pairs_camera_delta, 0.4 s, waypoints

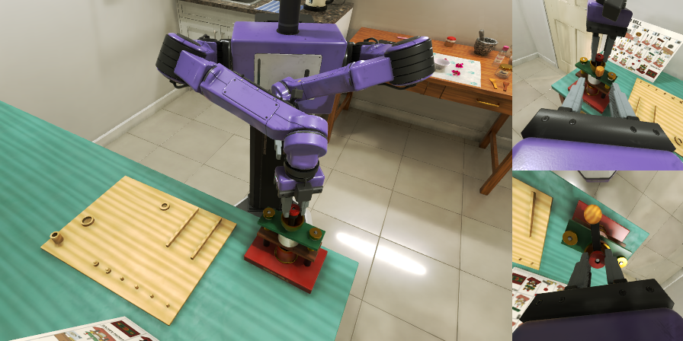R 88 90 684, -2 73 69, 98 -11 14, 28. L 89 -46 779, 0 90 -44, -100 -1 -2, 46. Base. Camera 1553, 2 -72 -69

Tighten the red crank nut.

R: position x=+0 y=+2 z=-2 rotation rx=+0.7 ry=-22.4 rz=-21.4 grip=-28 | L: position x=+0 y=+0 z=+0 | base forward=+0 left=+0 turn_left=+0.0
